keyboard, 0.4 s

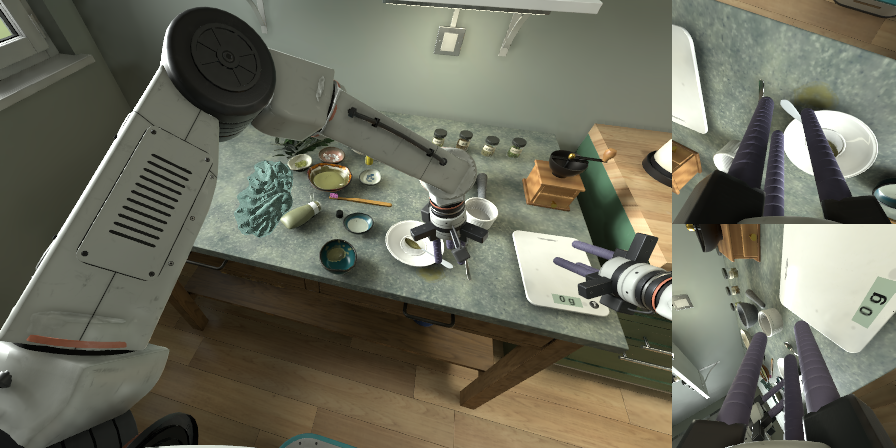R 483 521 358, -5 61 79, 71 58 -39, 40. L 262 583 409, 28 96 -5, -93 26 -25, 40. Camera 650, 0 76 65, 100 0 0

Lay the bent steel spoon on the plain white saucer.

L> a14 r69 s3 z9
